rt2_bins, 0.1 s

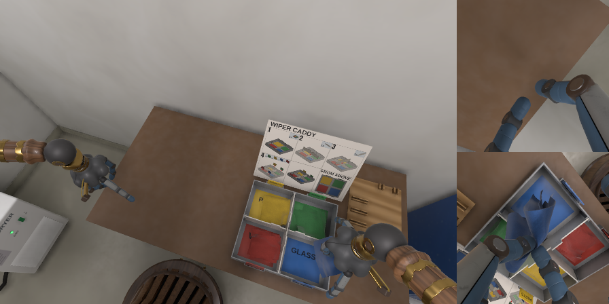R 439 -561 247, 0 0 -100, 0 100 0, 0, tips 0 -9 179, 116 0 177, 0 10 179, -116 0 177. L 455 321 167, 8 -2 -100, -96 27 -9, 16, tips 0 18 179, 146 0 158, 0 -18 179, -146 0 157. Base. Camera 257 -259 1090, 45 15 -88, 31 -95 0

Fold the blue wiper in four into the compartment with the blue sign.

0 127 115 128 128 128 128 255 128 128 128 128 128 128 128 128 128 128 128 128 128 128 128 128 128 128 234 128 128 128 128 128 128 128 128 128 128 128 128 128 128 128
